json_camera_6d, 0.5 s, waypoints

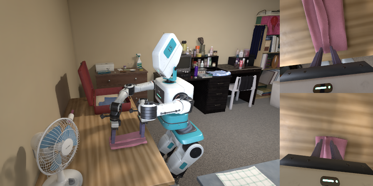R -194 338 1253, -11 94 31, -23 -33 92, 32. L 15 310 1313, -3 94 33, -23 -33 92, 32. Base. Camera 783, -2 -94 -34
{"right": {"position": [-0.194, 0.338, 1.253], "rotation": [-0.968, -0.034, -0.250, -0.225, -0.330, 0.917], "gripper": 0.032}, "left": {"position": [0.015, 0.310, 1.313], "rotation": [-0.973, 0.048, -0.227, -0.230, -0.327, 0.916], "gripper": 0.032}, "base": [0.000, 0.000, 0.000]}

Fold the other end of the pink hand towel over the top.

{"right": {"position": [-0.194, 0.324, 1.248], "rotation": [-0.968, -0.033, -0.249, -0.225, -0.330, 0.917], "gripper": 0.032}, "left": {"position": [0.015, 0.297, 1.308], "rotation": [-0.973, 0.048, -0.227, -0.230, -0.325, 0.917], "gripper": 0.032}, "base": [0.000, 0.000, 0.000]}
